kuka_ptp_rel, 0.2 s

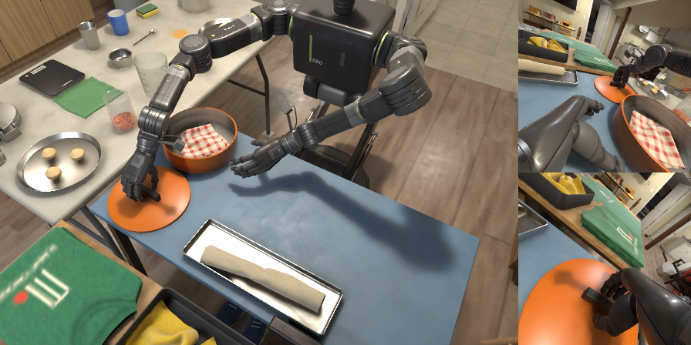R joints 94 27 -90 46 74 -50 24, 757 -259 794, 0 0 -100, 100 1 0, 40, tips 15 19 124, 21 74 125, 4 74 125, -13 75 122, -28 77 109. L joints 120 15 -139 113 164 38 23, 500 -84 829, 0 -84 -54, -100 0 0, 96, tips 15 12 123, 21 -104 125, 4 -106 126, -13 -106 122, -28 -105 102. Torso joints 179. Base. Camera 1166 395 1691, -55 -35 -76, -54 84 0

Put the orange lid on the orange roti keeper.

R: PTP_REL {A1 -0.10, A2 -0.13, A3 0.05, A4 -0.27, A5 0.03, A6 0.10, A7 -0.15}
R: GRIP(40.0)
